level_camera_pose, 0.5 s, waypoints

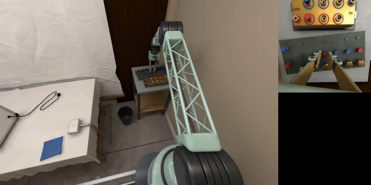R 170 807 1052, 0 100 0, -100 0 -5, 31. Camera 859, 0 77 64, 100 0 0
R542702513500600500400500495031

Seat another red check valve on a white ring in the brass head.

R543704513500600500400500495014
